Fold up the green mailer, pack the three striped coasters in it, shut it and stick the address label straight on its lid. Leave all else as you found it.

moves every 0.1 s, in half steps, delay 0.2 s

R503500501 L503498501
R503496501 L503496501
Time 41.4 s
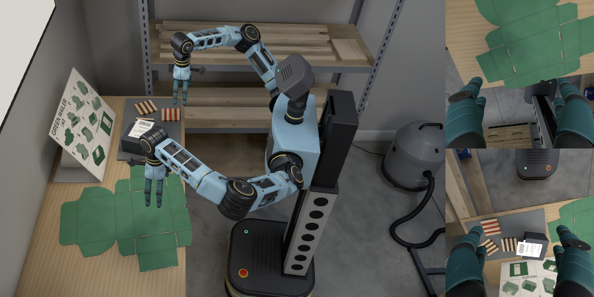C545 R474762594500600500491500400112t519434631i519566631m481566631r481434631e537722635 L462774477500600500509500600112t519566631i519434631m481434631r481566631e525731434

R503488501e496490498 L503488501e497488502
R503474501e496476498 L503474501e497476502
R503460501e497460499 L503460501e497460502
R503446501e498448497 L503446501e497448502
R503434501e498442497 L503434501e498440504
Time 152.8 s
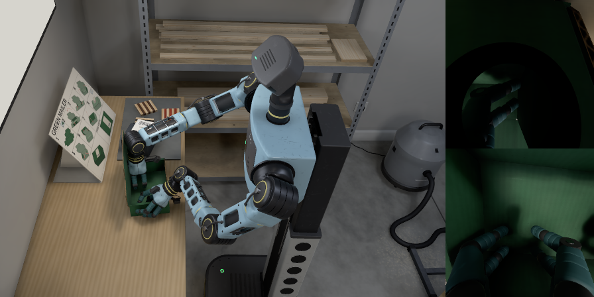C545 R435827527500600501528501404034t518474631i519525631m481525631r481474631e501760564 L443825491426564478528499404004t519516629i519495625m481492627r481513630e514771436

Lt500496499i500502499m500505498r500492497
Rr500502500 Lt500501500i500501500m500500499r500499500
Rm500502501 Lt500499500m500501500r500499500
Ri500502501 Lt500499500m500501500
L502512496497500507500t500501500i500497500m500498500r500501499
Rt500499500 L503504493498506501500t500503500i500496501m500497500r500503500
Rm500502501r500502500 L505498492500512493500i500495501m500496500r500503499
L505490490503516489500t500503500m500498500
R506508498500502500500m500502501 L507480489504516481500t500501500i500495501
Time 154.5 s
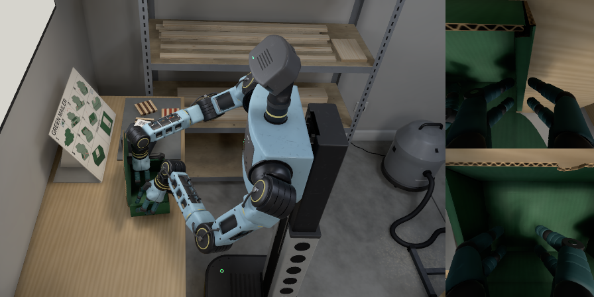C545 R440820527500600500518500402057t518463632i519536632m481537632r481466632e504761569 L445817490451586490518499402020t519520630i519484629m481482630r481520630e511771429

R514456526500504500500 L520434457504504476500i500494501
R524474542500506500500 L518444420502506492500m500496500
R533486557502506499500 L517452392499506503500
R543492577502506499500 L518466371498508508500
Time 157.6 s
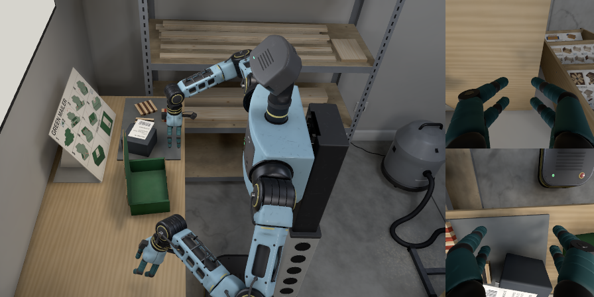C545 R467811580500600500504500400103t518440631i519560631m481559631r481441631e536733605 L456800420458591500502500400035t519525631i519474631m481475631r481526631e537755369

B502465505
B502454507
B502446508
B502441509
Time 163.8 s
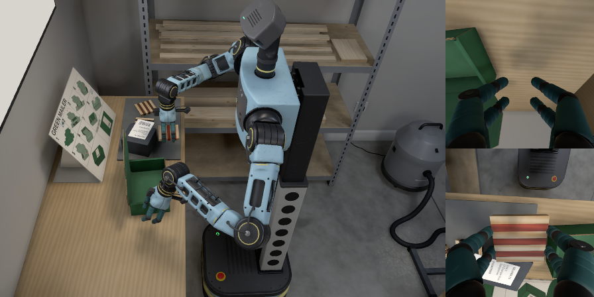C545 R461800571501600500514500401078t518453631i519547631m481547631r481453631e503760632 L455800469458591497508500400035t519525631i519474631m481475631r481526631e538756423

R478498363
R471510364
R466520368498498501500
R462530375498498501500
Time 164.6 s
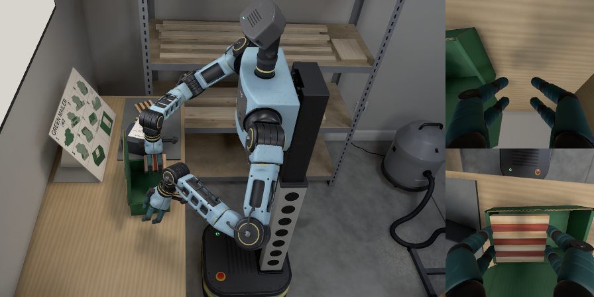C545 R452802528501600501517501401078t518453631i519547631m481547631r481453631e484757596 L455800469458591497508500400035t519525631i519474631m481475631r481526631e538755423

hold
hold
hold
R501500502498500501500
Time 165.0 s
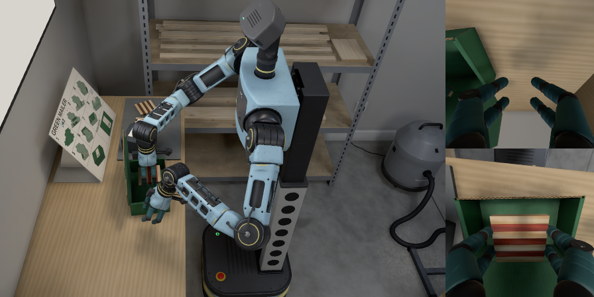C545 R448806519500600501518501402078t518453631i519547631m481547631r481453631e483755586 L455800469458591497508500400035t519525631i519474631m481475631r481526631e538755423

R501500502
R501502502t500521499i500466496m500467496r500532497
R502514503t500533495i500449487m500450488r500549488
R502532503t500537494i500444483m500445484r500554485
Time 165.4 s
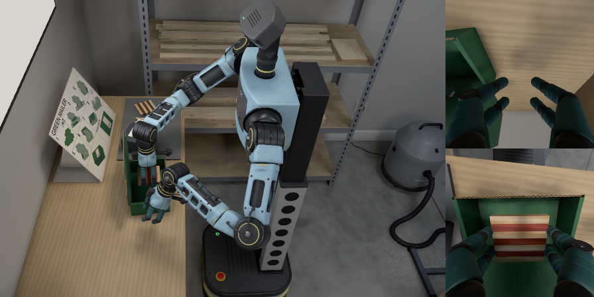C545 R448806518500600500518500402078t518453631i519547631m481547631r481453631e483755586 L455800469458591497508500400035t519525631i519474631m481475631r481526631e538755423

R502552503
R502566503t500535494i500446484m500447485r500552485
R501574502498498501500t500534494i500448485m500448486r500551486
R501576502t500533495i500449486m500449487r500550487
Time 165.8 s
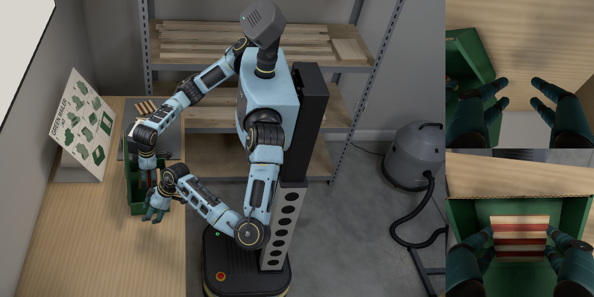C545 R448811519500600500518500402077t518454631i519547631m481547631r481454632e484756586 L455800469458591497508500400035t519525631i519474631m481475631r481526631e538755423

R501564502t500532496i500450487m500450488r500548488
R502548503498500501500t500531496i500451488m500451488r500547489
R502534503
R502526503t500523498i500462493m500463494r500536494
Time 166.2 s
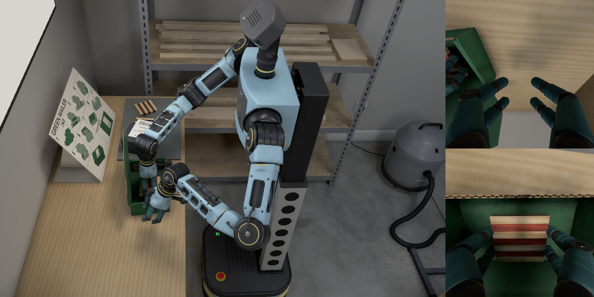C545 R447823519500600500518500402077t518454631i519547631m481547631r481454632e486759585 L455800469458591497508500400035t519525631i519474631m481475631r481526631e538755423

R501516502t500508500i500487500m500487500r500513500
Rt500499500i500501500m500501500r500499500
Rt500497500i500503500m500503500r500497500
Rt500495500i500504500m500504500r500495500
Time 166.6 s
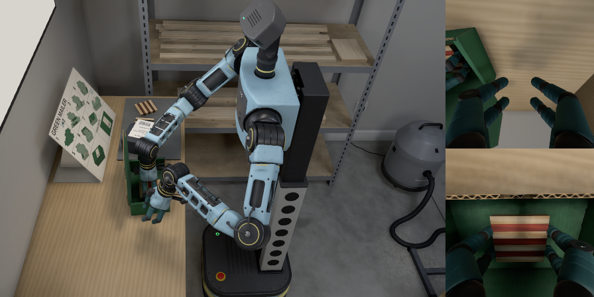C545 R447827519500600500518500402079t518453631i519548631m481548631r481453631e487760584 L455800469458591497508500400035t519525631i519474631m481475631r481526631e538755423

Rt500491500i500508500m500508500r500491500
Rt500493500i500506500m500506500r500494500
Rt500497500m500503500
Ri500501500
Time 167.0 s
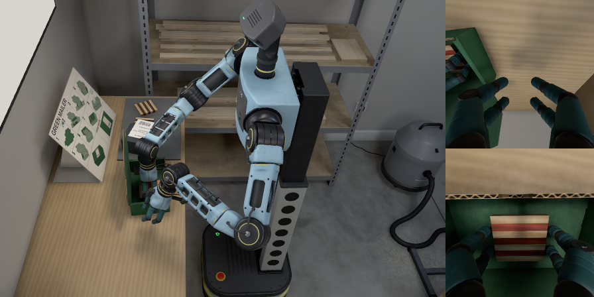C545 R447827519500600499518500402092t518445631i519554631m481554631r481446632e487760584 L455800469458591497508500400035t519525631i519474631m481475631r481526631e538755423

hold
hold
hold
hold
R503498505
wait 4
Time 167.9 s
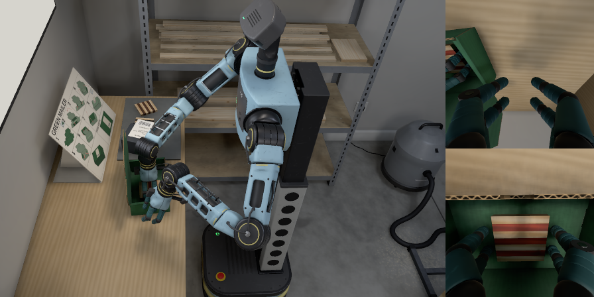C545 R448827519500600499518500402096t518444631i519556631m481556631r481445632e487760584 L455800469458591497508500400035t519525631i519474631m481475631r481526631e538755423

R502470503
R503440505t500496500i500504500m500504500r500496500
R501412516500498500500
R498404530500496500500
R495410541500494500500
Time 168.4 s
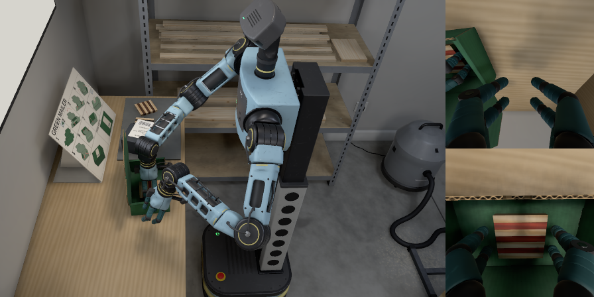C545 R448824519500600499518499402098t518443631i519557631m481556631r481444632e487759585 L455800469458591497508500400035t519525631i519474631m481475631r481526631e538755423

R494426546500494500500
R493446556502492499500
R492464569502492499500
R488474586502492499500
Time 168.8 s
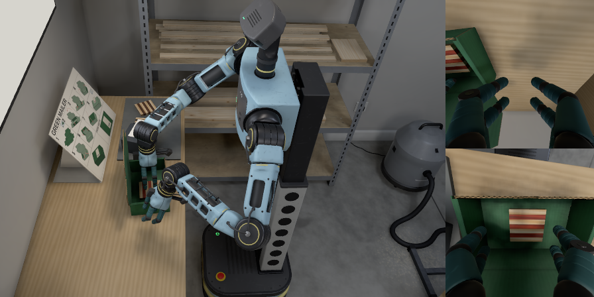C545 R447810524499600499521499402104t518440631i519560631m481560631r481441631e484757592 L455800469458591497507500400035t519525631i519474631m481475631r481526631e538755423

R485480599500492500500
R483484612500492500500
R482484622500490500500
R480486630502490499500
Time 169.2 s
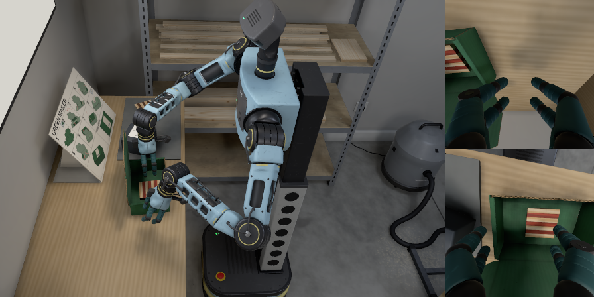C545 R445805536499600499525499403104t518440631i519560631m481560631r481441631e484756602 L455800469458591497507500400035t519525631i519474631m481475631r481526631e538755423

R479486636502490499500
R478488641502490499500
R478488646500490500500
R478490649500490500500
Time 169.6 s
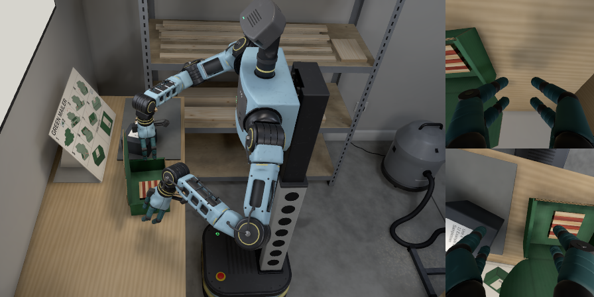C545 R442802555500600499530499405104t518440631i519560631m481560631r481441631e487754617 L455800469458591497507500400035t519525631i519474631m481475631r481526631e538755423

R477492651500492500500
R477492651502492499500
R477492651502492499500
R478492649503490501500
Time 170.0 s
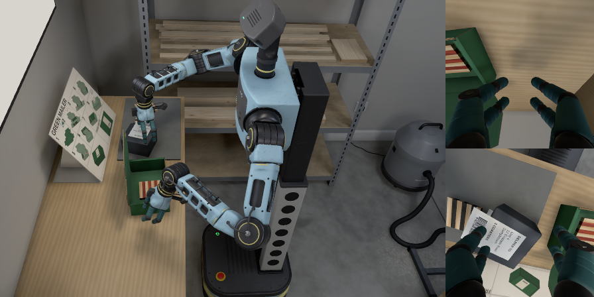C545 R438801578500600499535499406104t518440631i519560631m481560631r481441631e492750632 L455800469458591497507500400035t519525631i519474631m481475631r481526631e538755423

R478494646501490502500
R478496641501490502500
R479496636500490500500
R479496629500492500500
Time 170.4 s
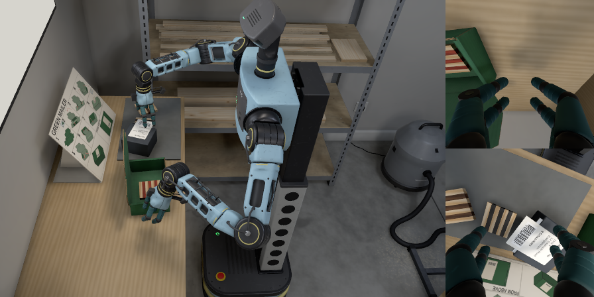C545 R434800601500600499540499408104t518440631i519560631m481560631r481441631e499744643 L455800469458591497507500400035t519525631i519474631m481475631r481526631e538755423

R482496622503492501500
R484496609503492501500
R486498598503490501500
R491506579501492502500
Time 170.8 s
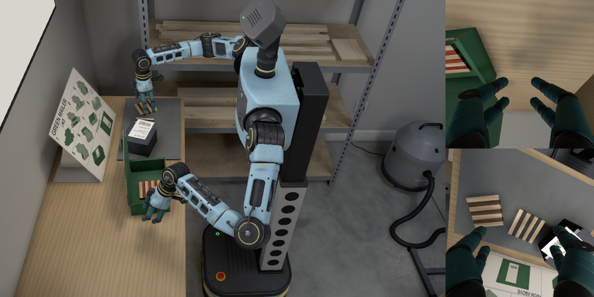C545 R430800622500600498544498410104t518440631i519560631m481560631r481441631e502739648 L455800469458591497508500400035t519525631i519474631m481475631r481526631e538755423

R492518562501494502500
R495538548501494502500
R495554541
R497560533501494502500
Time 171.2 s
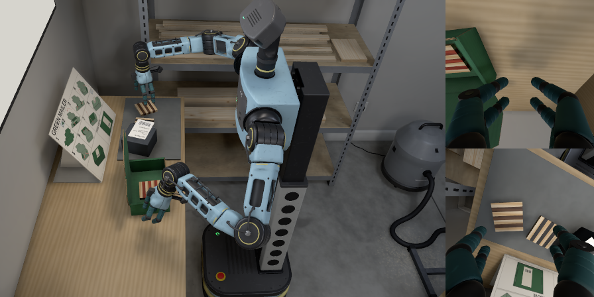C545 R428801636500600499548499412104t518440631i519560631m481560631r481441631e503737649 L455800469458591497508500400035t519525631i519474631m481475631r481526631e538755423

R497554525
R500536514
hold
hold
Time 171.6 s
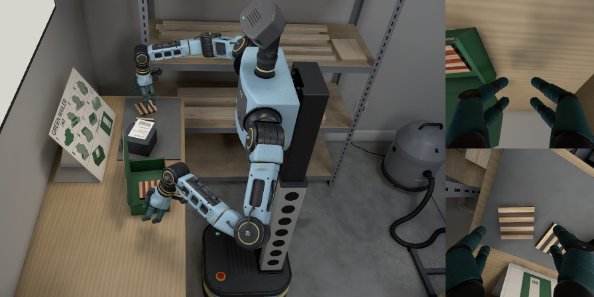C545 R427809642500600499551499414104t518440631i519560631m481560631r481441631e502740647 L455800469458591497508500400035t519525631i519474631m481475631r481526631e538755423

R503500501
hold
hold
hold
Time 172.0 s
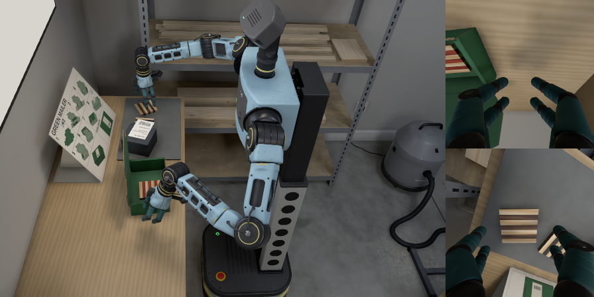C545 R427812643499600499551500414104t518440631i519560631m481560631r481441631e502741647 L455800469458591497508500400035t519525631i519474631m481475631r481526631e538755423

R502498499
R501498497
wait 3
R503512498502500499500
R502526499
R502544499
R502556499502500499500
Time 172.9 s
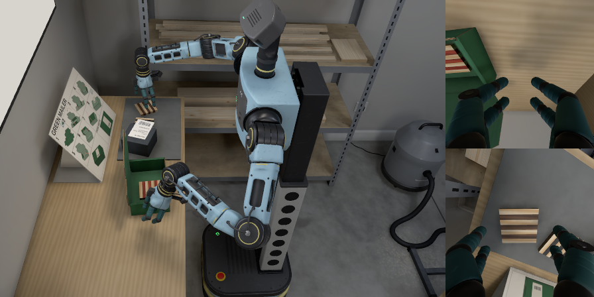C545 R427813642500600499551500414104t518440631i519560631m481560631r481441631e502741647 L455800469458591497508500400035t519525631i519474631m481475631r481526631e538755423

R502564499
R502564499
R502546499
hold
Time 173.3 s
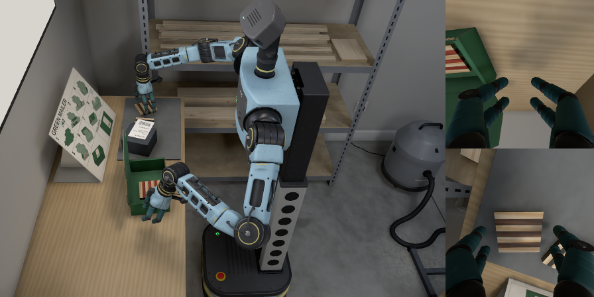C545 R426821642501600500551500414104t518440631i519560631m481560631r481441631e500744644 L455800469458591497508500400035t519525631i519474631m481475631r481526631e538755423

hold
Rt500507500i500494500m500494500r500505500
Rt500513500i500488500m500488500r500511500
Rt500512500i500488500r500511500
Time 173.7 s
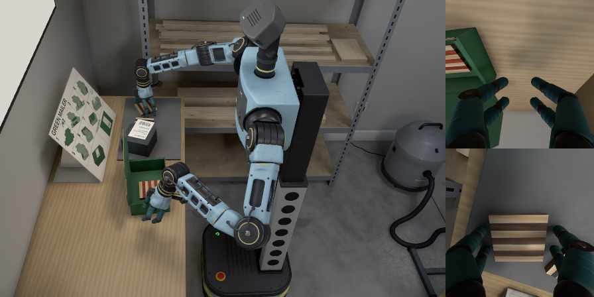C545 R426826642500600500551500414103t518440631i519560631m481560631r481441631e499746641 L455800469458591497508500400035t519525631i519474631m481475631r481526631e538755423

Rt500505500i500489500m500489500r500511500
Rt500505500i500495500m500495500r500504500
Rt500501500i500501500m500499500r500504500
Rt500507501i500491501m500491501r500509501
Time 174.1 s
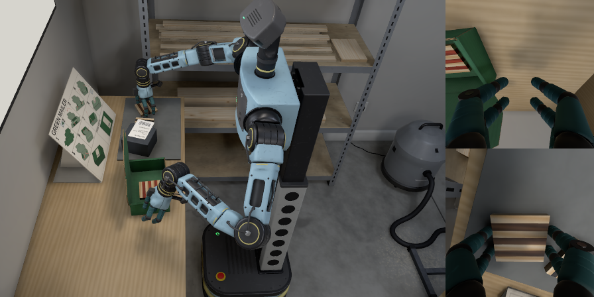C545 R426826642500600500551500414081t518451631i519549631m481549631r481451631e499746641 L455800469458591497508500400035t519525631i519474631m481475631r481526631e538755423

Rt500513500i500479500m500480500r500519500
Rt500519499i500470498m500471498r500528498
hold
Rr500526498
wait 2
R503490501e499490506
R503476498
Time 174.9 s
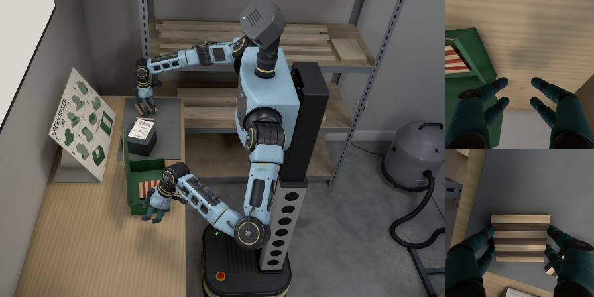C545 R426826642500600500551500414078t518454631i519548631m481548631r481453631e499746641 L455800469458591497508500400035t519525631i519474631m481475631r481526631e538755423

R505454482500502500500
R509436461500504500500
R513412438500506500500
R515396419500508500500
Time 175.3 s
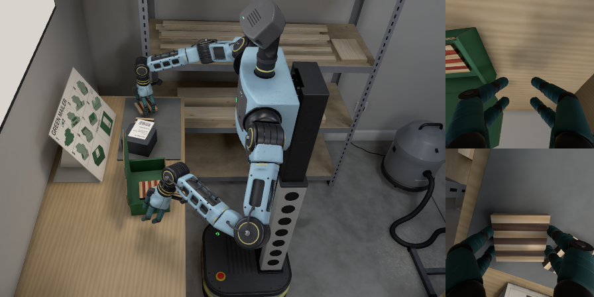C545 R427822641500600500550500414078t518454631i519548631m481548631r481453631e500744643 L455800469458591497508500400035t519525631i519474631m481475631r481526631e538755423

R518390404499510498500
R521394395499512498500
R521412387499512498500
R523432382499510498500
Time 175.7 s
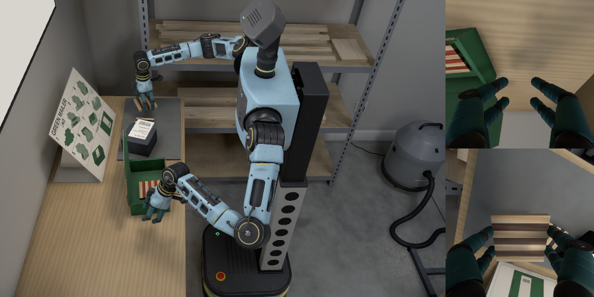C545 R429807629500600501547501412078t518454631i519548631m481548631r481453631e502740647 L455800469458591497508500400035t519525631i519474631m481475631r481526631e538755423

R524458376499510498500
R523478372499510498500
R524492365498512501500
R525498359498512501500
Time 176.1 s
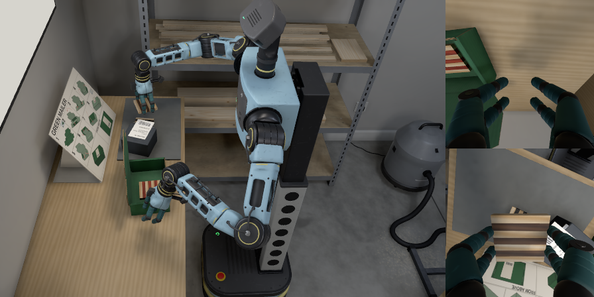C545 R432797611500600501541500409078t518454631i519548631m481548631r481453631e500740646 L455800469458591497508500400035t519525631i519474631m481475631r481526631e538755423

R527500355498512501500
R529500352499510498500
R528502350499510498500
R529502347500510500500
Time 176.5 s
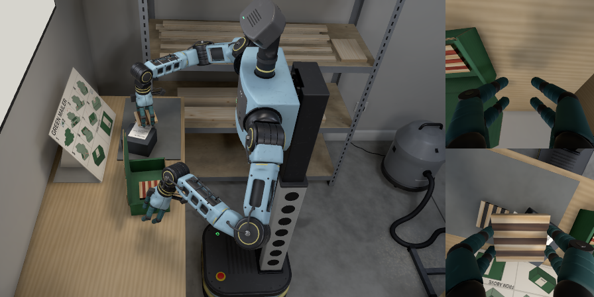C545 R435797589500600501535501406078t518454631i519548631m481548631r481453631e495745639 L455800469458591497508500400035t519525631i519474631m481475631r481526631e538755423

R529502347498510501500
R527502348498510501500
R527504351498512501500
R528508353498512501500
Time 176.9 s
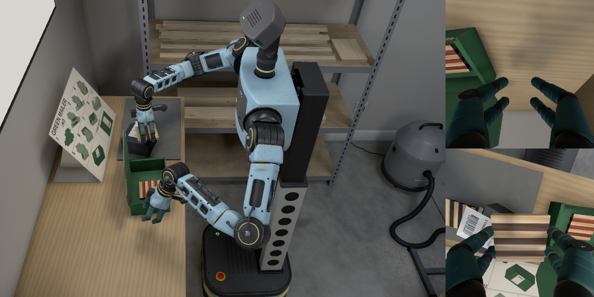C545 R440797566501600501530501405078t518454631i519548631m481548631r481453631e488751626 L455800469458591497508500400035t519525631i519474631m481475631r481526631e538755423

R527516355498512501500
R528524360498510501500
R526530365498510501500
R526534375498510501500
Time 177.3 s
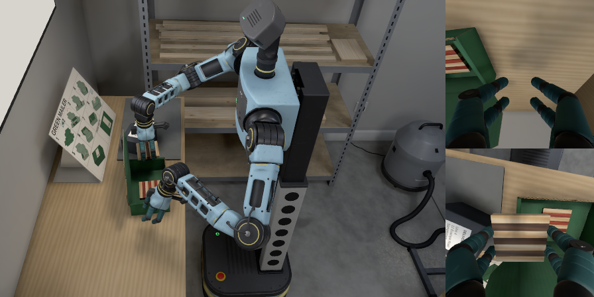C545 R443799542501600501524501403078t518454631i519548631m481548631r481453631e483754609 L455800469458591497508500400035t519525631i519474631m481475631r481526631e538755423

R522532396
R517526421498506501500
R510516451
R507508477
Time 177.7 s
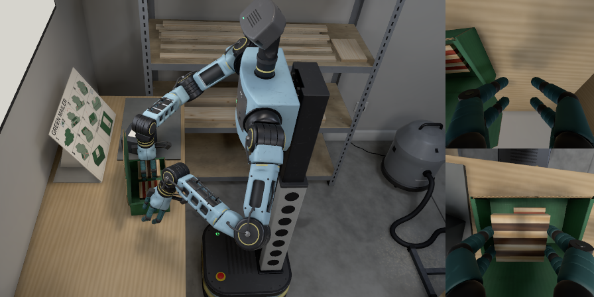C545 R447804523501600501519501402078t518454631i519548631m481548631r481453631e482755592 L455800469458591497508500400035t519525631i519474631m481475631r481526631e538755423

hold
hold
hold
hold
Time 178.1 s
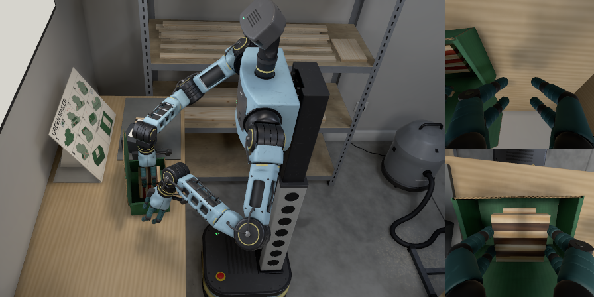C545 R448806518500600500518500402078t518454631i519548631m481548631r481453631e483755586 L455800469458591497508500400035t519525631i519474631m481475631r481526631e538755423

hold
hold
hold
R500500504
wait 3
R502520503t500521499i500465496m500466496r500532497
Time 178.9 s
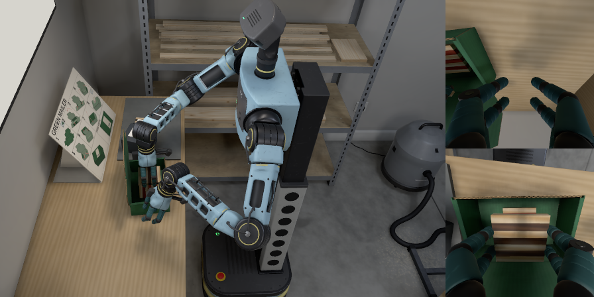C545 R448806519500600500518500402078t518454631i519548631m481548631r481453631e483755587 L455800469458591497508500400035t519525631i519474631m481475631r481526631e538755423

R502544503t500532495i500450488m500451488r500547489
R502572503t500534494i500448486m500449487r500549488
R502584503
R502574503t500532495i500450488m500451488r500547489
R504554502t500530495i500452489m500453489r500545490
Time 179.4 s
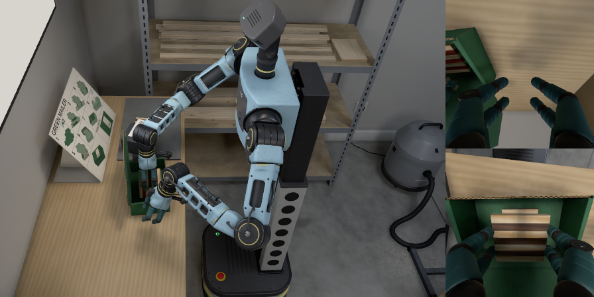C545 R448811519501600500518500402077t518455631i519548631m481547631r481454631e484757586 L455800469458591497508500400035t519525631i519474631m481475631r481526631e538755423

R502536503t500529496i500454490m500454490r500543491
R502526503t500522498i500465495m500465495r500533495
R502518503t500508500i500488500m500488500r500511500
Rt500499500i500501500m500501500r500499500
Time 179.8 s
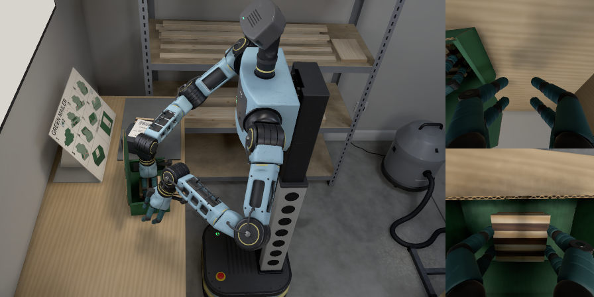C545 R448822519501600500518500402077t518455631i519548631m481547631r481454631e486759585 L455800469458591497508500400035t519525631i519474631m481475631r481526631e538755423

Rt500497500i500503500m500503500r500497500
Rt500495500i500504500m500504500r500495500
R501498502t500490500i500509500m500508500r500491500
Rt500492500i500506500m500506500r500493500
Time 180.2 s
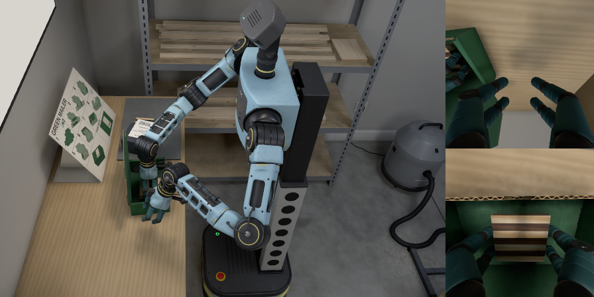C545 R448824519500600500518500402082t518452631i519551631m481550631r481452631e487759584 L455800469458591497508500400035t519525631i519474631m481475631r481526631e538755423

Rt500496500i500502500m500503500r500496500
hold
hold
Re486486504
R503498501e470468509
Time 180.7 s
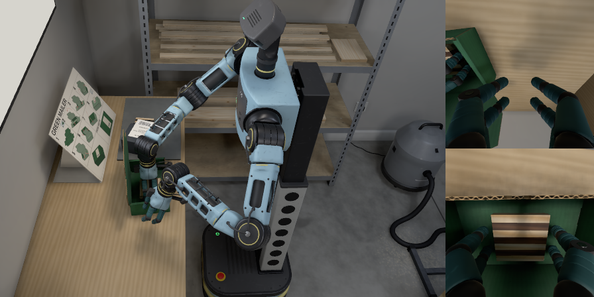C545 R448824519500600500518500402096t518444631i519556631m481556631r481444632e487759584 L455800469458591497508500400035t519525631i519474631m481475631r481526631e538755423

Re457450511
Re453440508
Re454434505
Re456432497
